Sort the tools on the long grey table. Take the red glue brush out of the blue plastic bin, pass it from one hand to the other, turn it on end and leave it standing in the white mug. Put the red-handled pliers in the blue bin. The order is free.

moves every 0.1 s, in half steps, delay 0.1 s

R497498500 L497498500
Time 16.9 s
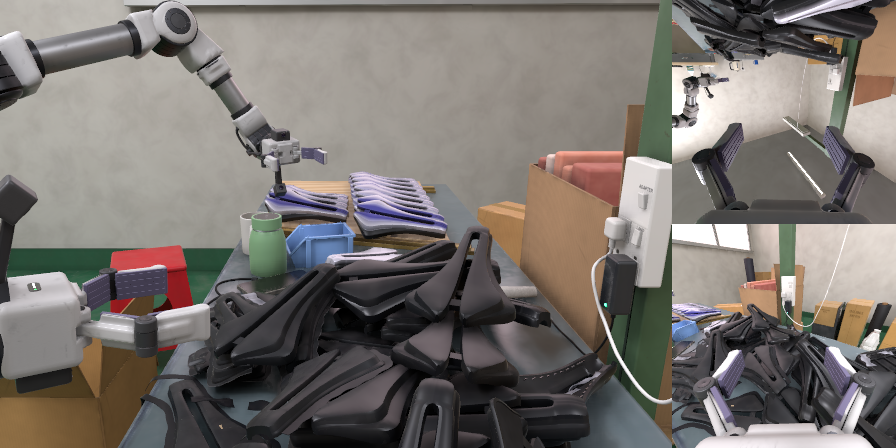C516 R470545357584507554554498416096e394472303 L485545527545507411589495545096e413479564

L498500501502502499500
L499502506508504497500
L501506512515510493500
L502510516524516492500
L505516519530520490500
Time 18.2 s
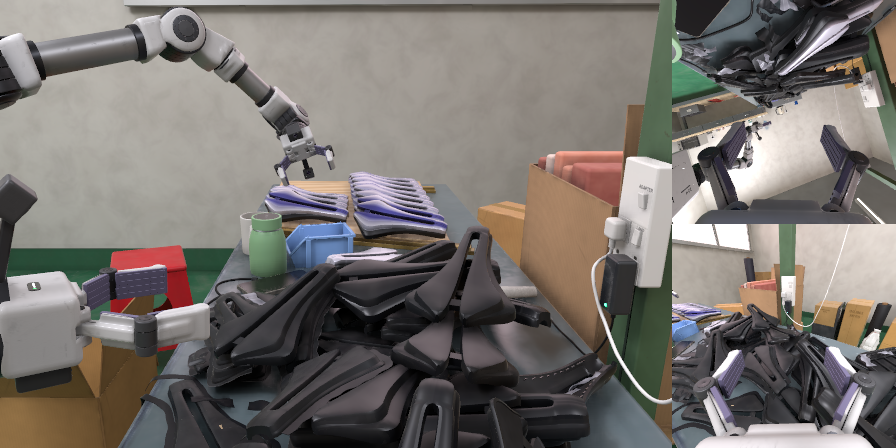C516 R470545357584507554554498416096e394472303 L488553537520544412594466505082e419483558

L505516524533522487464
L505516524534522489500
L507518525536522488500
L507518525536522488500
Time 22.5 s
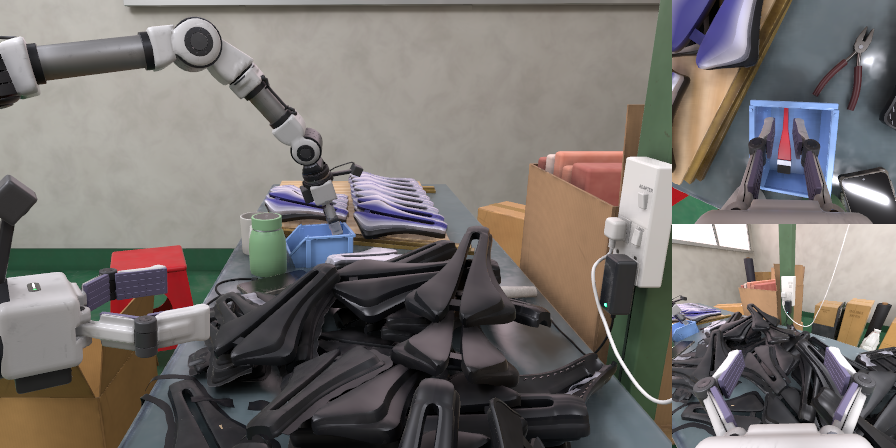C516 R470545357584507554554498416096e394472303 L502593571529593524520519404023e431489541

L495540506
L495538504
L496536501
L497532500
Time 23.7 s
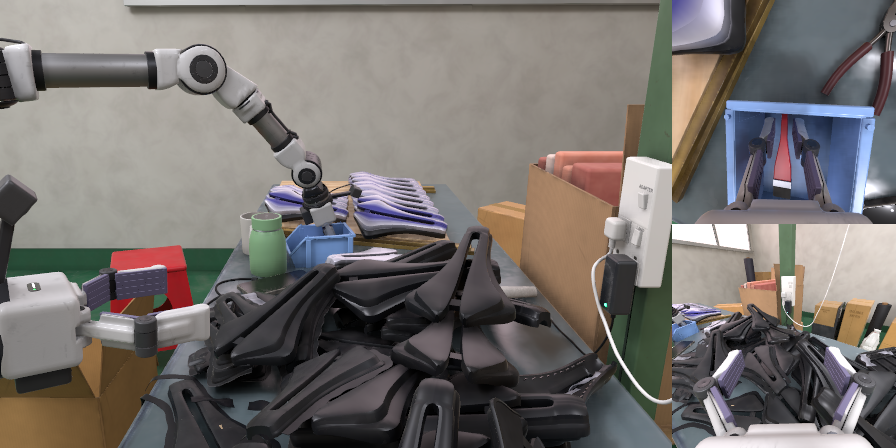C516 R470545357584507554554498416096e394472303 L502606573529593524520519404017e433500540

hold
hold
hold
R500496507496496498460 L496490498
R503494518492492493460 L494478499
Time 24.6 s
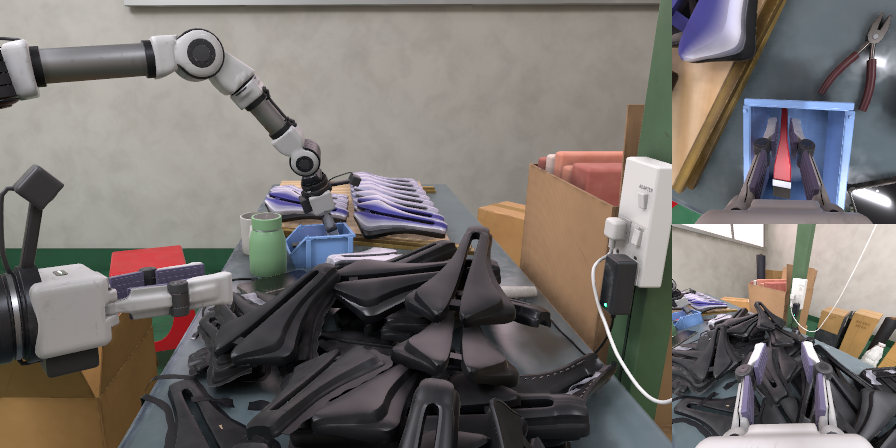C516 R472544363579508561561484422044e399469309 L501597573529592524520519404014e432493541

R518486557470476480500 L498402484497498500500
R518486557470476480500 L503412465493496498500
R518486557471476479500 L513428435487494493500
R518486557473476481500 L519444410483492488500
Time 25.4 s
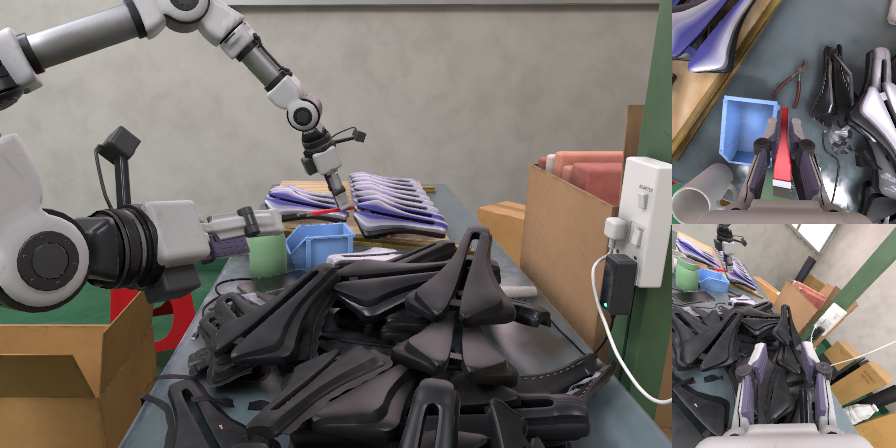C516 R480539385559517579571444458044e414459333 L507571549537592513529502404014e428469535

R518486557473476481500 L519460384470494498500
R518488557471474479500 L518458383470494503500
R518488557471476479500 L517456384468496507500
R517488555470476480500 L517458384467498510500
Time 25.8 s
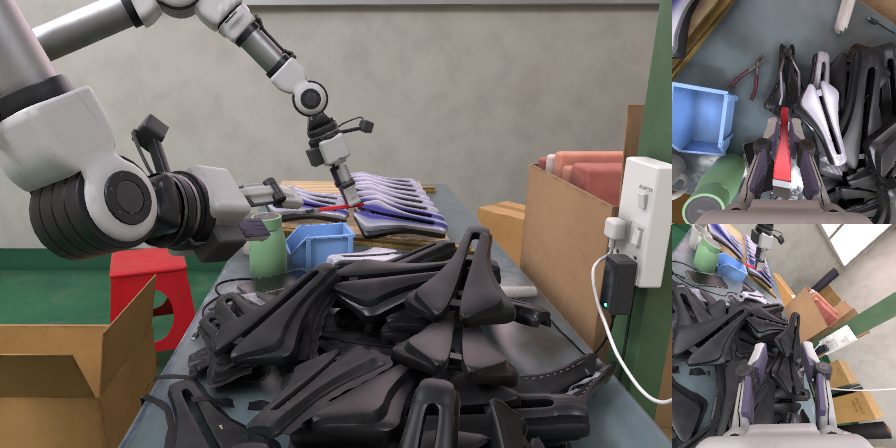C516 R484537396549526583568429482044e418454346 L511563528537593499533486407014e429463524

R517486555471476482500 L517458384466498511500
R517486555471476482500 L517458384466498511500
R520488555473476481500 L515458382466496511500
R520488555473476481500 L515460382469496512500
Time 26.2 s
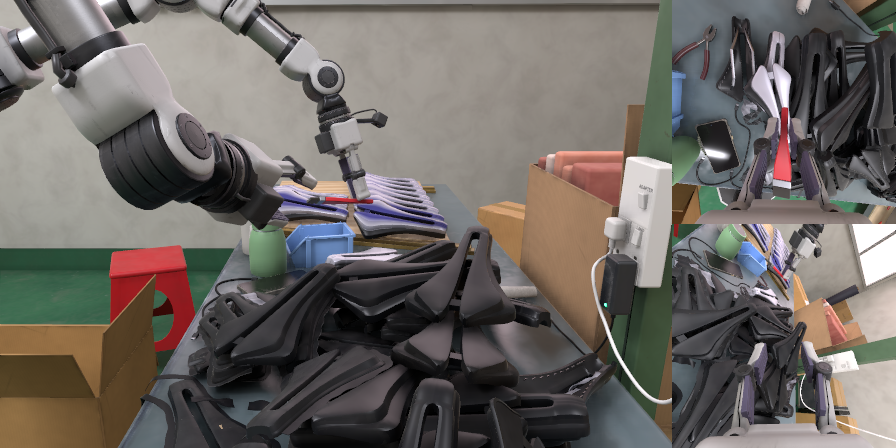C516 R488535407539537584560420507044e420451359 L514556506530593481537470412014e430462514

R520488555471476479500 L515462382471496512500
R517486555471476479500 L515464382475496514500
R517486555471476479500 L515468382478496514500
R517486555473476481500 L514468381479494516500
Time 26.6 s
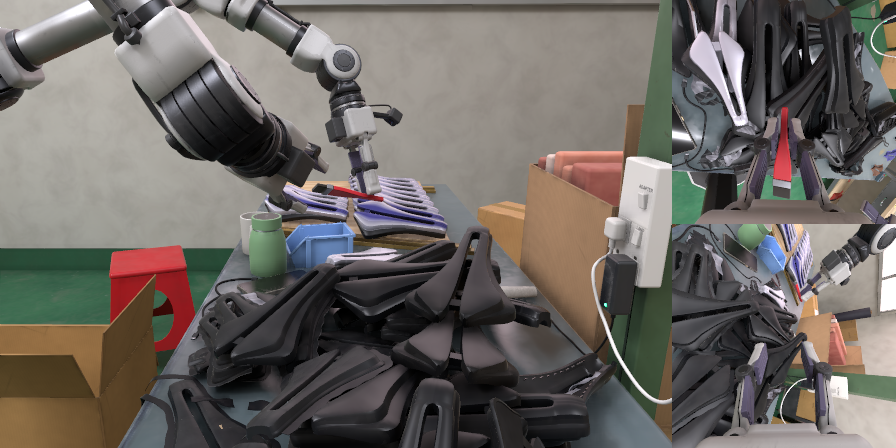C516 R493533417531548582546417531044e421449372 L517549484523591466543460419014e432464504

R519488554471476482500 L512470385479494516500
R519488554471476482500 L513472392481494515500
R520488555471476479500 L510478414485496509500
R520486555471476479500 L505484441489498506500
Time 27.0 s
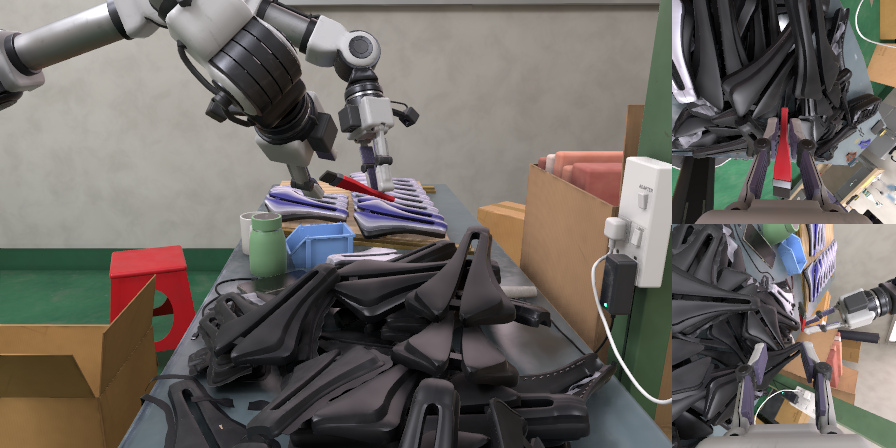C516 R497531427525560576529421553044e421449384 L520544464515589457550456426014e435471494

R519486554473476481500 L500490470492500503500
R516486551474478482500 L497494487
R512492539481484485500
R508494527487490490500
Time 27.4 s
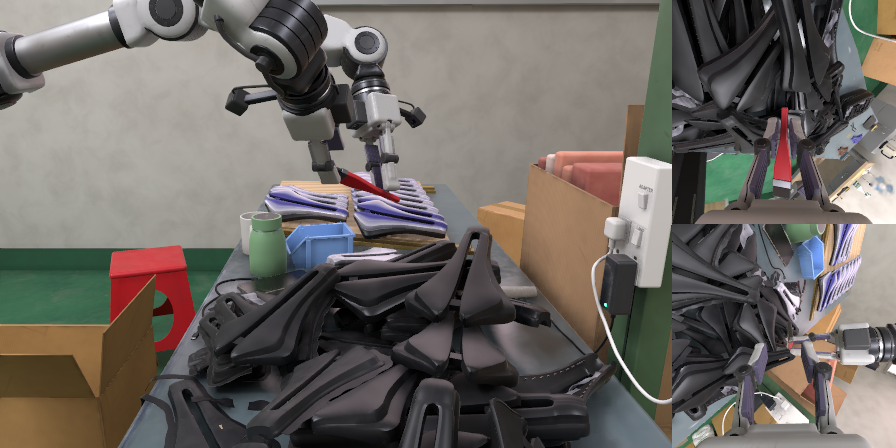C516 R501529438521570568510429570044e420450395 L521542458513588454552454428014e436476491

R503496513494494495500
hold
hold
hold
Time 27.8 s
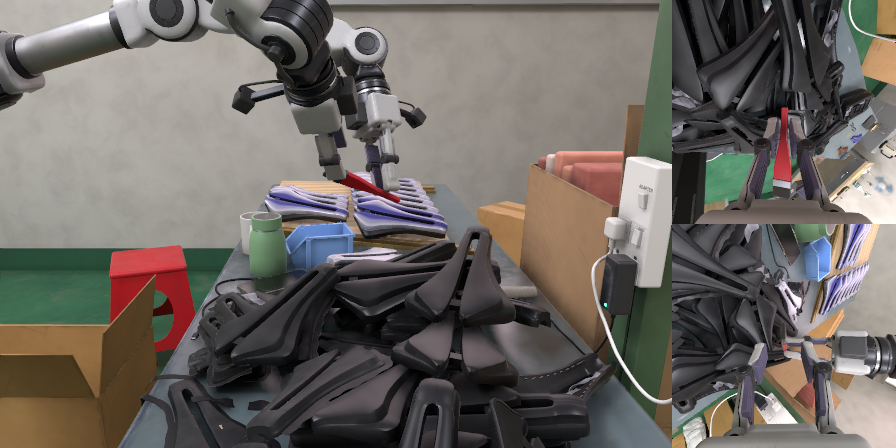C516 R502528440521573565505432574044e420451398 L521542458513588454552454428014e436476491

hold
R496498498
R493496498 L493500500
hold
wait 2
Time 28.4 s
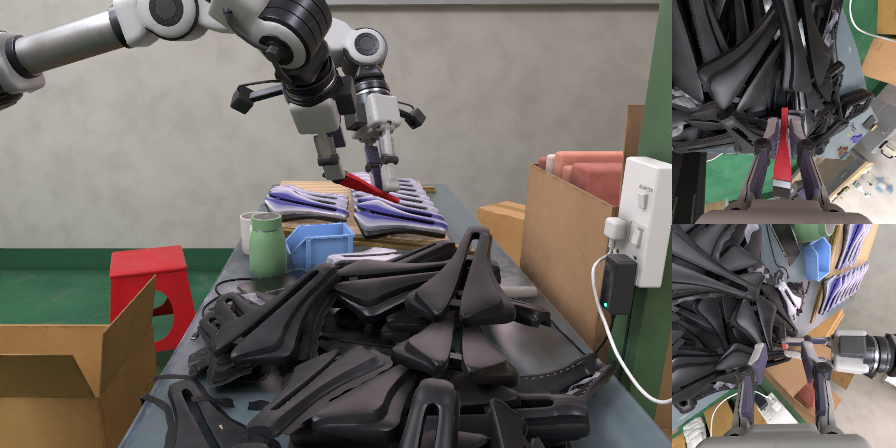C516 R501528440521573566505432573044e420451398 L521542458513588454552454428014e436476491

hold
R499504506
R501512512
R506524521500500497500
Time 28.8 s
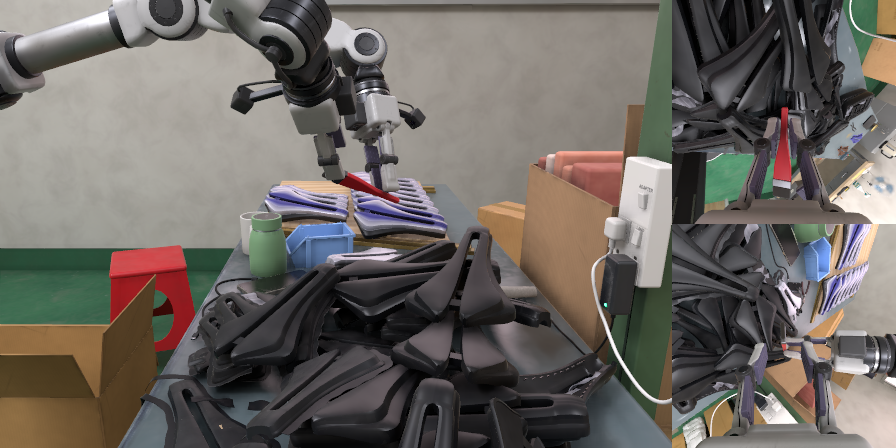C516 R502529441521573566505432573044e420451399 L521542458513588454552454428014e436476491

R506532528
R507534532
R508532530
R505524524
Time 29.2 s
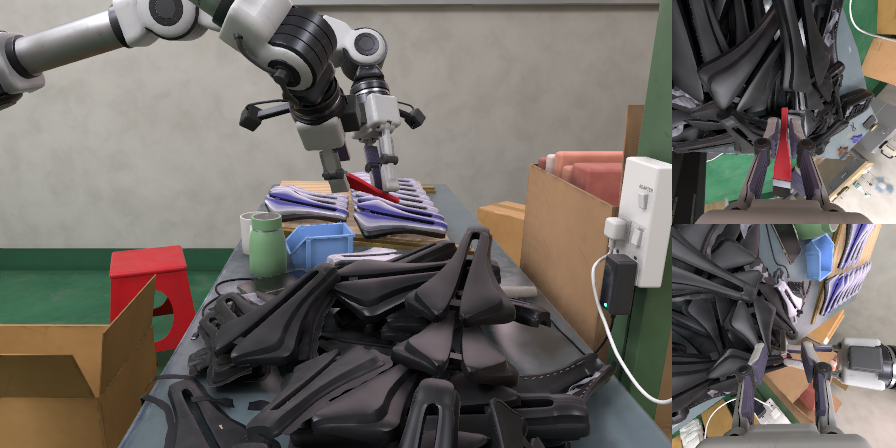C516 R504535446522572566504432573044e422456402 L521542458513588454552454428014e436476491

R502516516
R499506506
hold
hold
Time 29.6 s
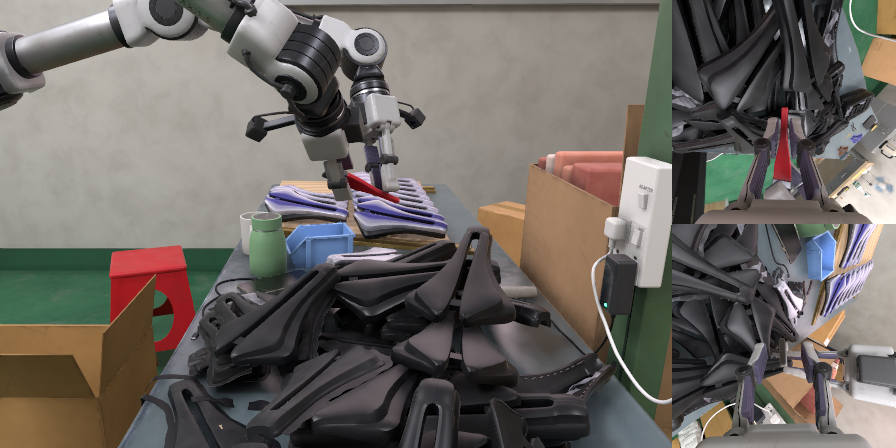C516 R505538449522572566504432573044e423460404 L521542458513588454552454428014e436476491

R496498498500500500460
R497498500500498500460
R497498500500498500460
hold
hold
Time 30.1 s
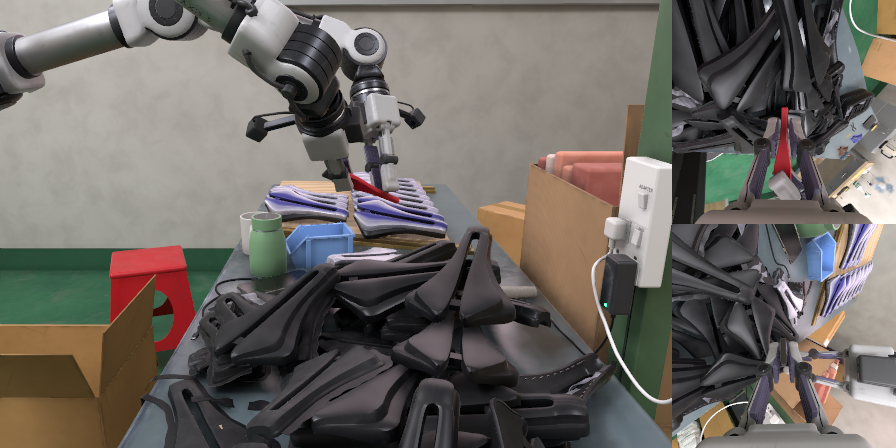C516 R505538449521572566504432573008e424460403 L521542458513588454552454428014e436476491

hold
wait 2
L496498498500500500522
hold
hold
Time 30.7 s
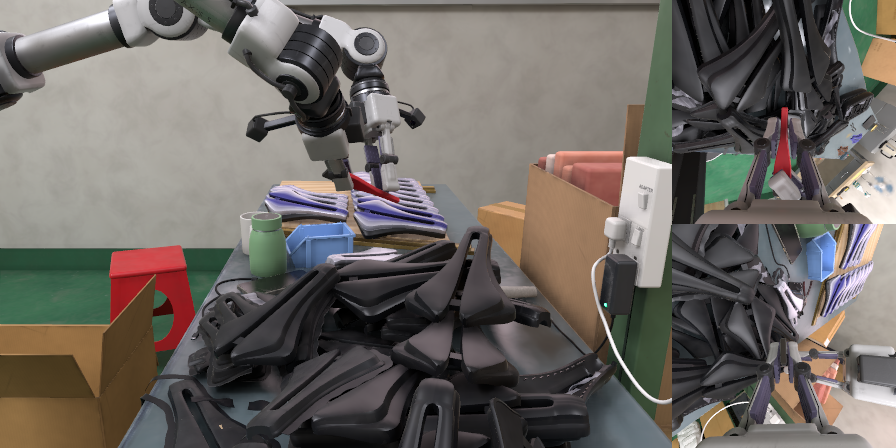C516 R505538449521572566504432573007e424460403 L521542458514587453552454428017e436476491

hold
hold
hold
L492492503
L492478509
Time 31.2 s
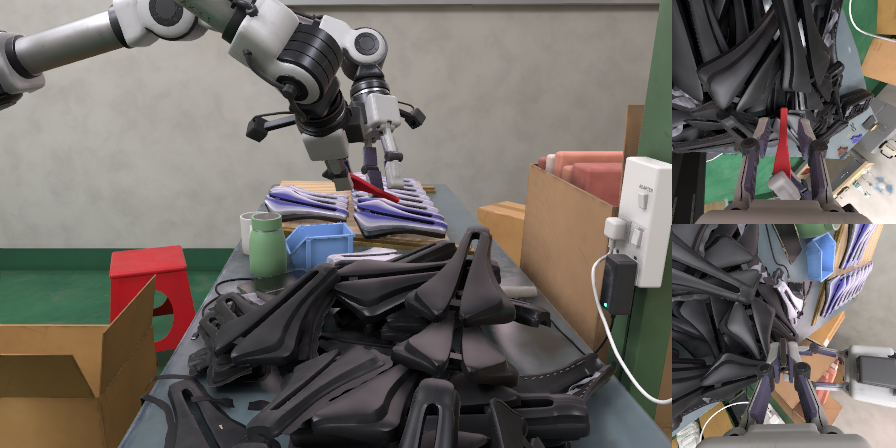C516 R505538449521572566504432573007e424460403 L521542458513588454552454428036e436476491

L485466527500502497500
L477458545502504493500
L464470568503510488500
L452494585505518481500
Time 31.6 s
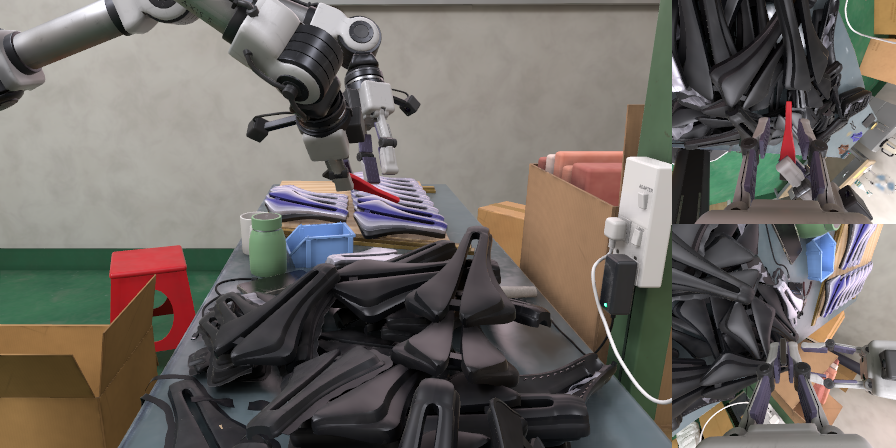C516 R505538449521572566504432573007e424460403 L519537464515587454549453427036e434469493

R497496500500504500500 L442520598506524475500
R497492500501508504500 L439532605508526471500
R494486499500514513500 L438536606508528471500
R494478499500520520500 L438536606510528470500
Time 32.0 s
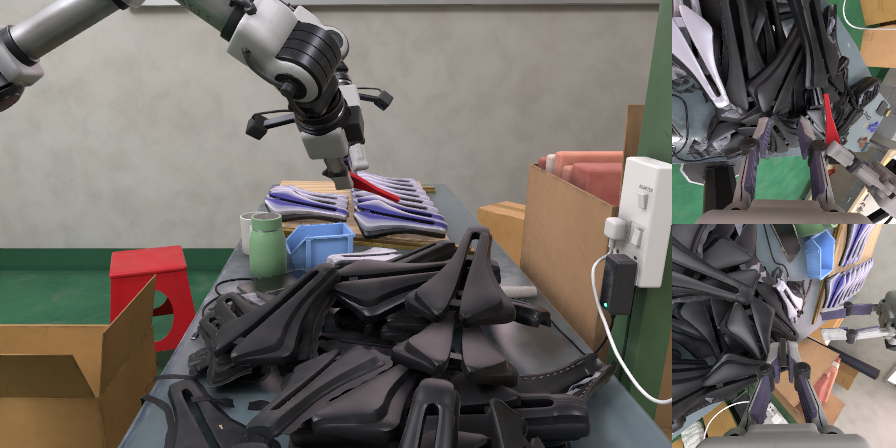C516 R505537449522572565507432573007e423459403 L509540482523586454529449419036e427455505

R494472499501526527500 L438538606510528470540
R492468499500528530500 L436538604510528470540
R492468499500530530500 L438538603510528470540
R492466499500530530500 L439538605510526470540
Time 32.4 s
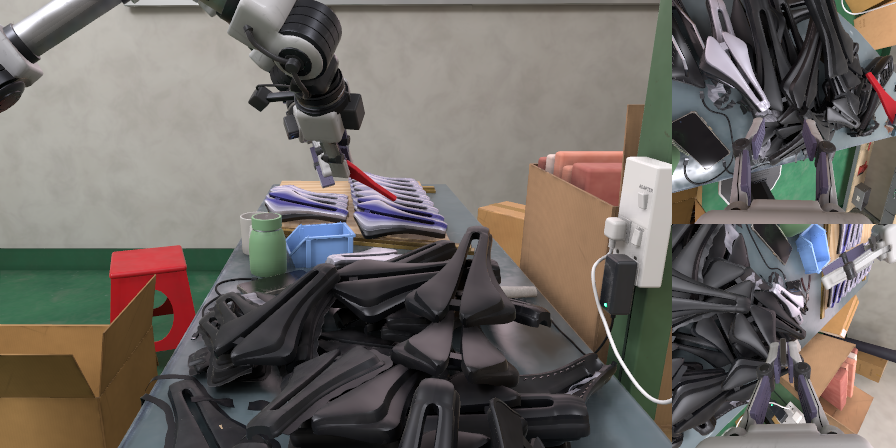C516 R504532449519576562531435570007e422457404 L497548502532582453504449414060e421450523

R492468499500530530500 L439538605510526470524
R493468498502530532500 L438538606510526470500
R493468498502530532500 L438538606510528470500
R493466498502530532500 L438538606508528471500
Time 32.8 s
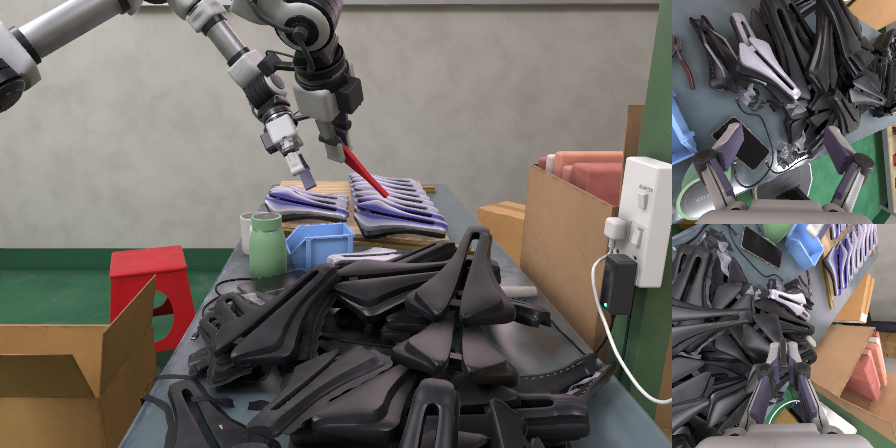C516 R503526449516579559556444560007e421455405 L486555522540577451479455413096e412453548

R492466499500530530500 L439538608508528471500
R492466499500530530500 L440536606510526470500
R492468499500530530500 L439538608510526470500
R493468498502530532500 L438538606510526470500
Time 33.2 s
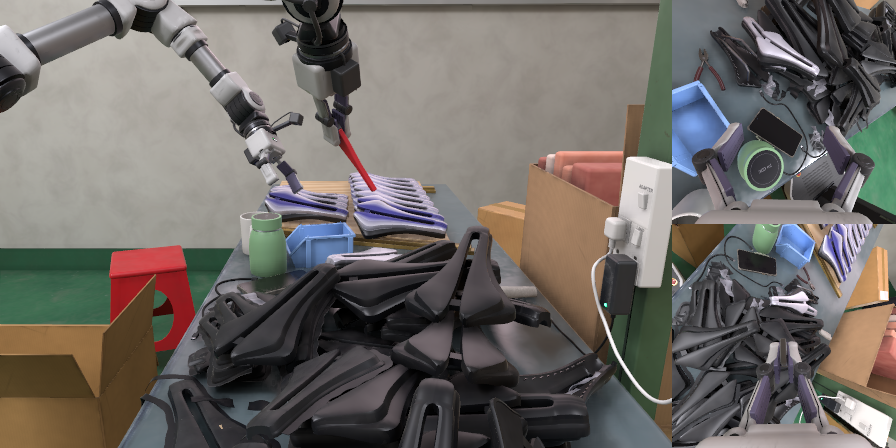C516 R502520449511582556577457547007e420455404 L475562542546571446455466417096e396465572

R493468498503530530500 L439538608508526471500
R493468498503530530500 L439536608510526470500
R492468496502532532500 L436538610510526470500
R492468499500530530500 L435536608510526470500
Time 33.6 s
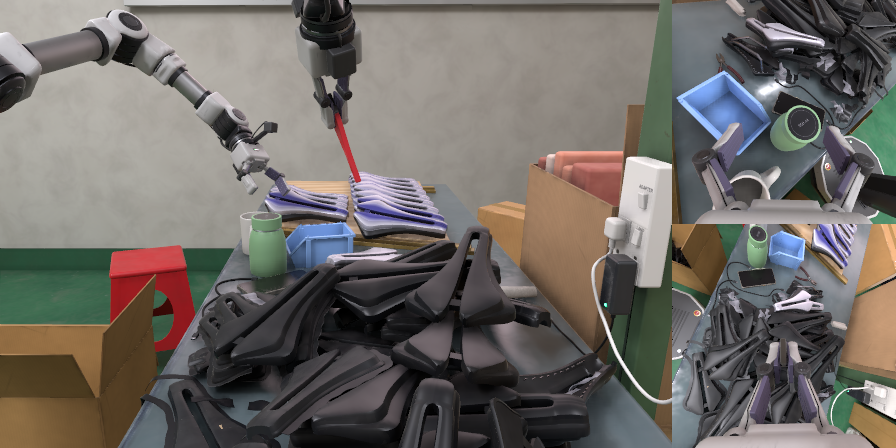C516 R501514449505583556592474530007e421456404 L464569562549564441436481425096e378482587

R492468499500530530500 L436540604509526473500
R492468499502528529500 L441544594507522477500
R494474495502526526500 L453546574507516482500
R495480496502518519500 L467540548504510489500
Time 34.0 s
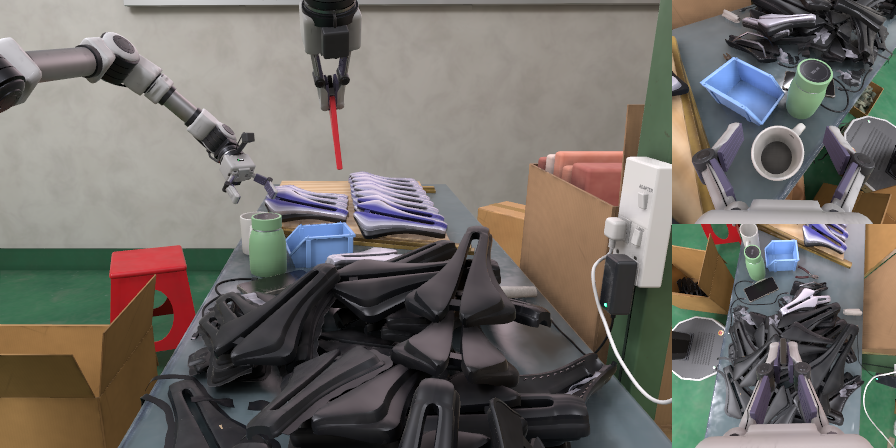C516 R500509450500583556599493511007e423458403 L453578581551558436423496436096e370493592

R495488496501510512500 L481526525
L490512510
R493496498500502503500
R494498499
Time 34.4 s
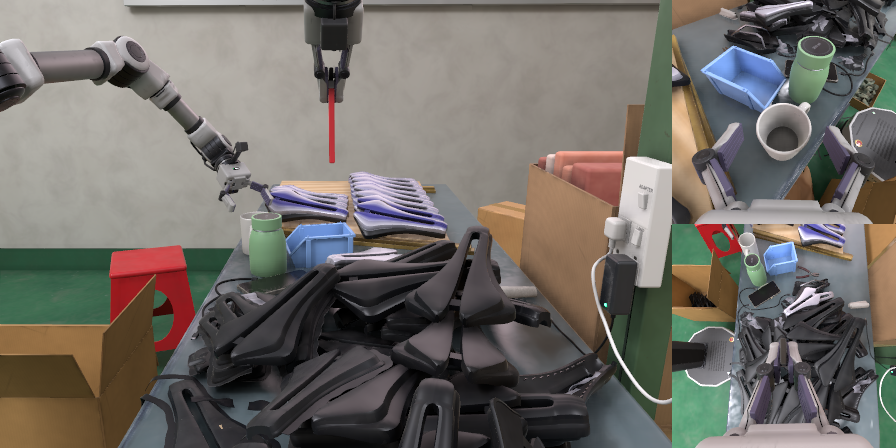C516 R500507449498583556600500504007e424459402 L451583586550557435421500439096e376495590

R494498499500500500500
R496500498
hold
L496494495
hold
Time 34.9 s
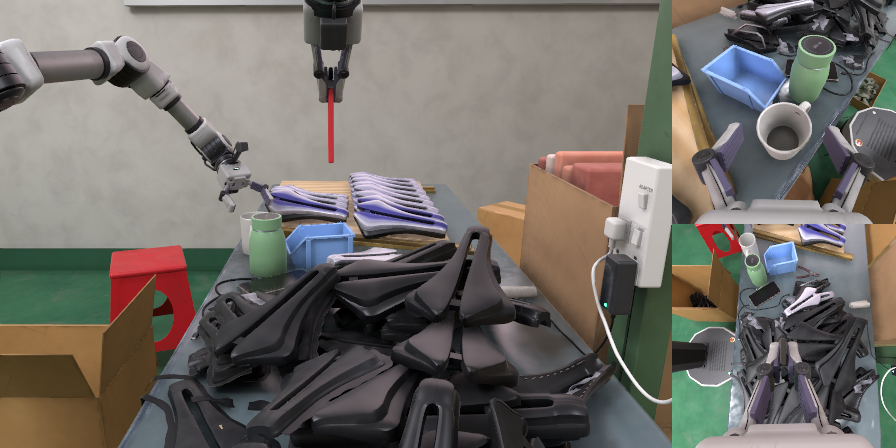C516 R500507450498583556600500504007e424459402 L451583586550557435421500439096e377495590

L496494495
hold
hold
L498504494
L501518489
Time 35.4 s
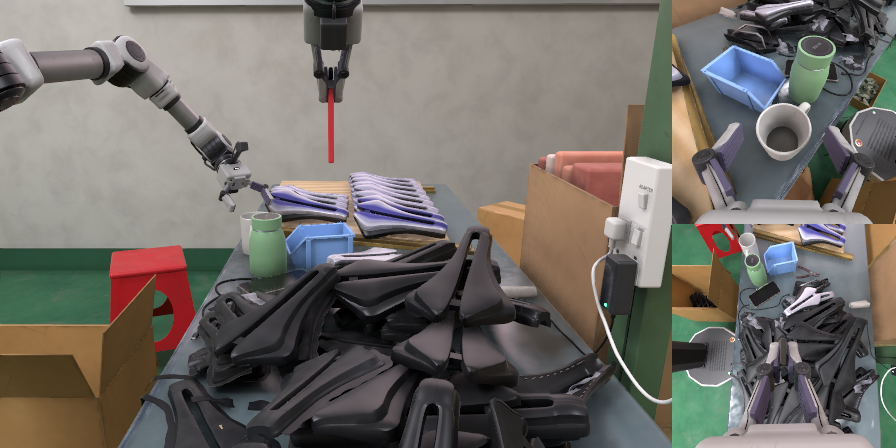C516 R500507450498583556600500504007e424459402 L451583586550557435421500438096e376495590

L507538482
L513552477
L513556475
L511550479
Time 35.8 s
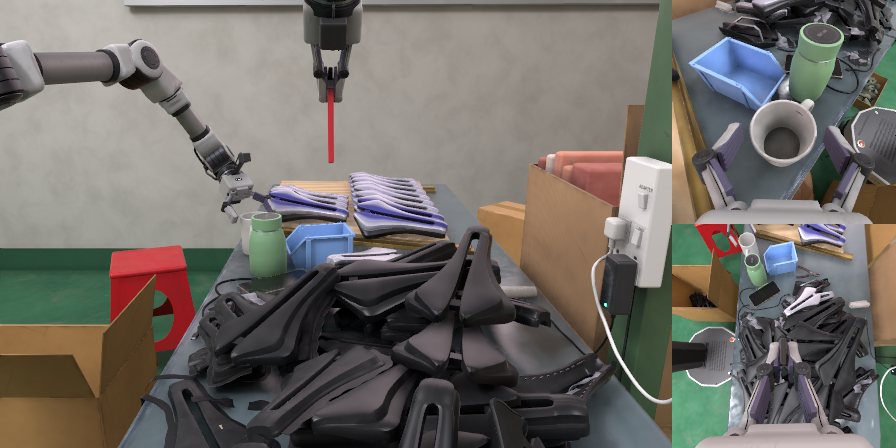C516 R500507450498583556600500504007e424459402 L453591583550557435421499439096e385497587

L507536482
L503522490
L500508493
hold
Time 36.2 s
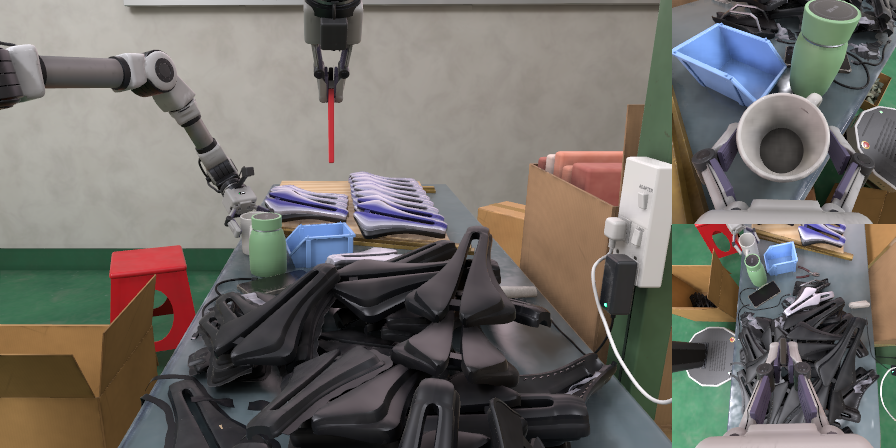C516 R500507450498583556600500504007e424459402 L455598580550557435421500439096e394502583

hold
L497496500500500500460
L497496500500500500460
L497496500500500500460
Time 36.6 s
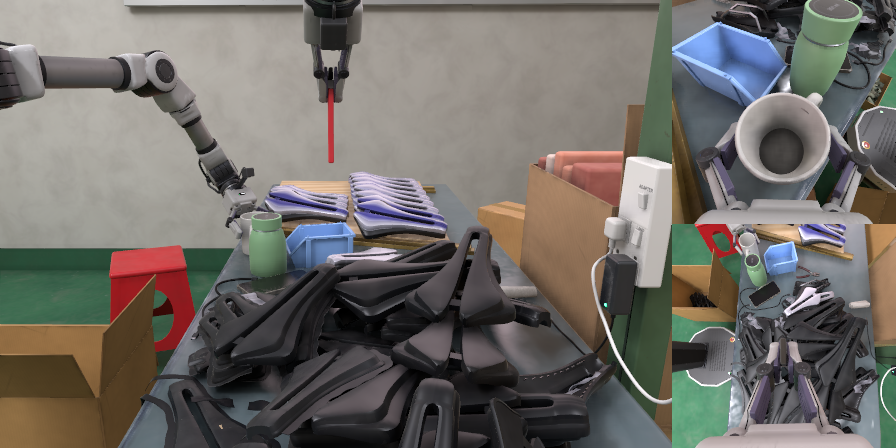C516 R500507450498583556600500504007e424459402 L455598580550557435421500439084e395502582

L498498497500500500460
L498498497502500499490
L498498497502500499490
L498498497500500500490
hold
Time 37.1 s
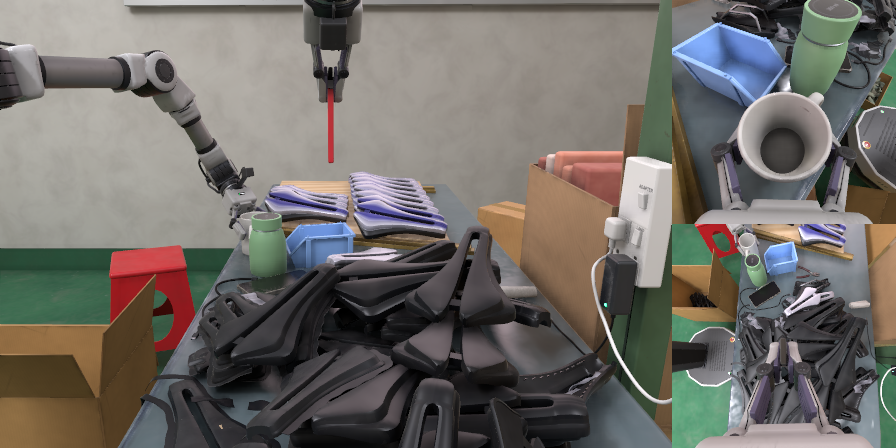C516 R500507450498583556600500504007e424459402 L455598580551557435421500439077e395502582

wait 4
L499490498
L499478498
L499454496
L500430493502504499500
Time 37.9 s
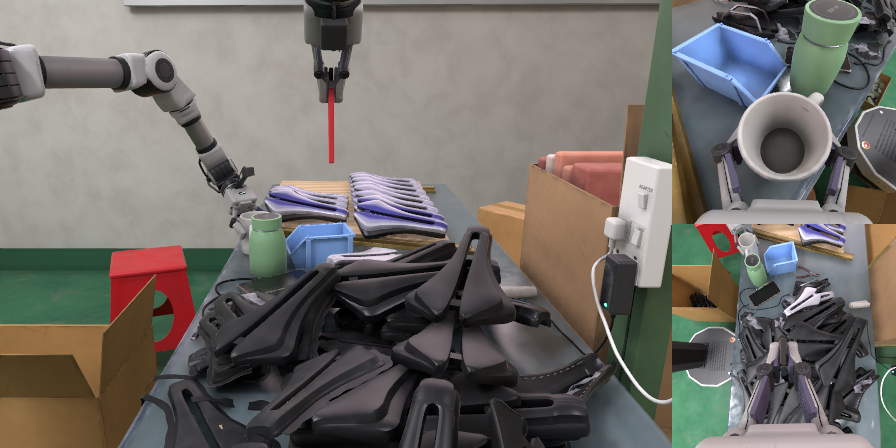C516 R500507450498583556600500504007e424459402 L455597580550557435421500439077e394502583

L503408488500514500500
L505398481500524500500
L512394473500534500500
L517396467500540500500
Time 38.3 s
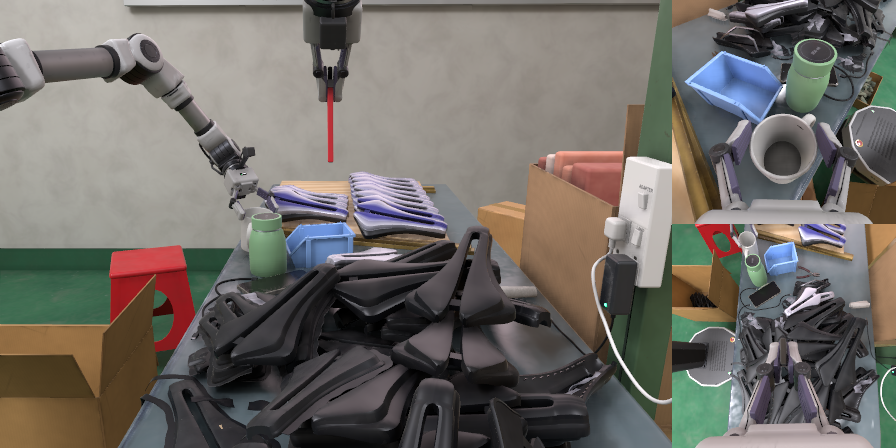C516 R500506450498583556600500504007e424459402 L456583578546557432417500444079e385493587

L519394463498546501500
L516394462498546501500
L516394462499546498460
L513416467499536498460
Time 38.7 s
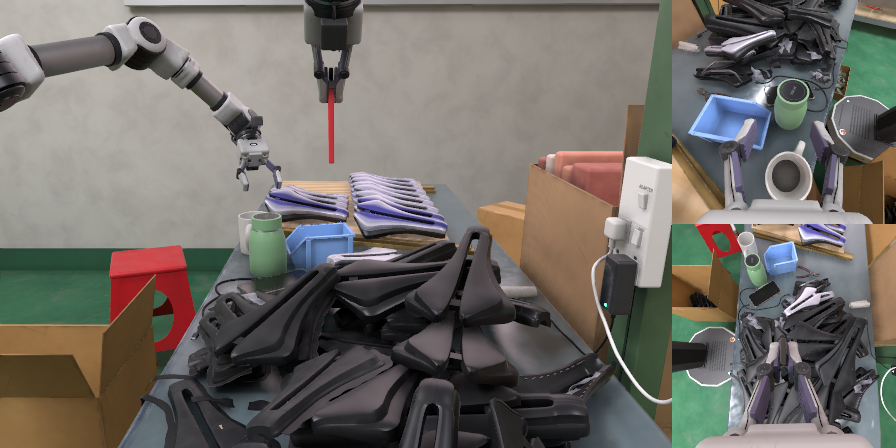C516 R500507450498583556600500504007e424459402 L460564572526558422405500469068e390484583

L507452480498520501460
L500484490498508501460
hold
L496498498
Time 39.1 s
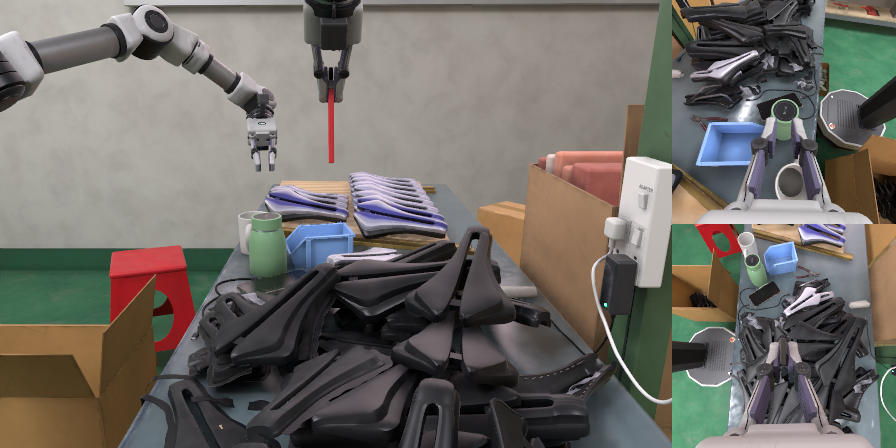C516 R500507449498583556600500504007e424459402 L462553569513558419401500484010e396480578

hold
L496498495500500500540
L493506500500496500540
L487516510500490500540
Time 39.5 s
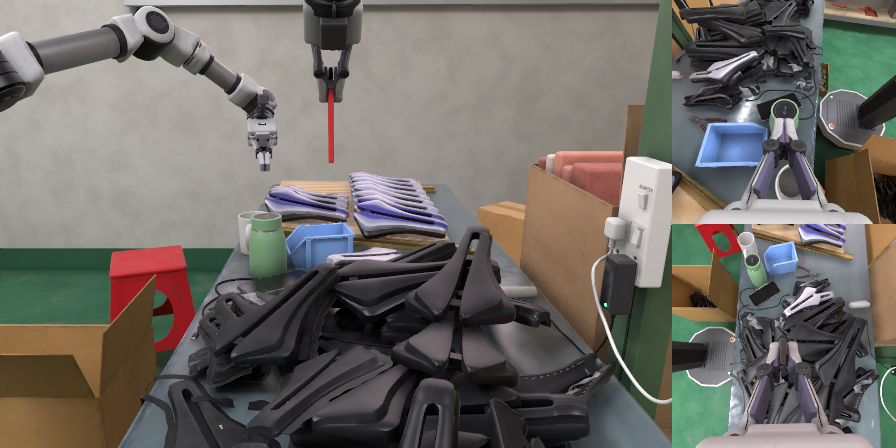C516 R500507450498583556600500504007e424459402 L462553569513557419401500484000e396480578

L478536524500480500540
L471554538502470499540
L465568547502462499540
L462572549502458499520
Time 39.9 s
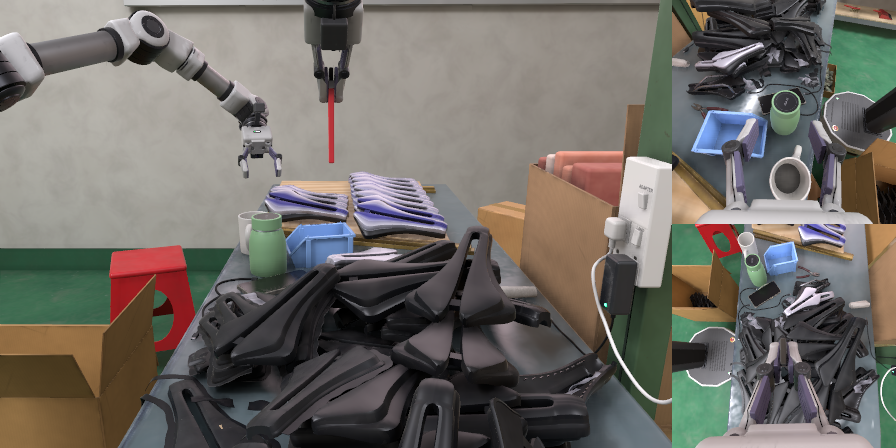C516 R500507450498583556600500504007e424459402 L459560573522557421404500473076e391483582

L462574549500458500500
L464576545501460502500
L473576534501468502500
L483574518503476500500
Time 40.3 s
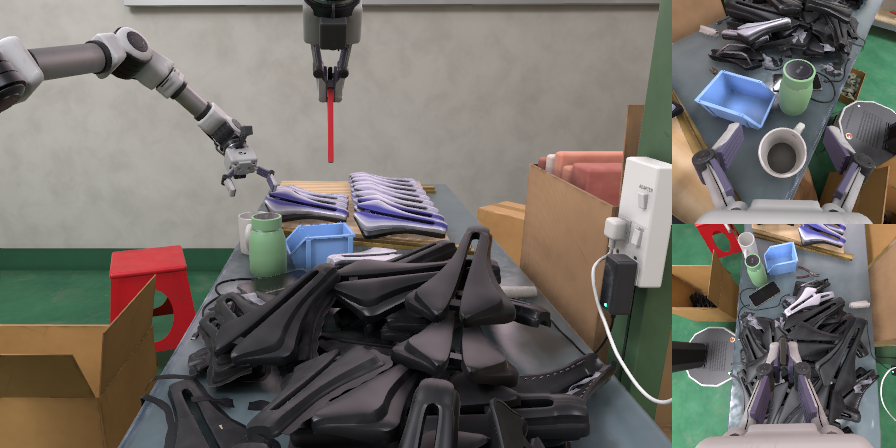C516 R500507450498583556600500504007e424459402 L452574582542557429414500449096e378492589

L497570500
L507568487502494499500
L513562480
L511554479
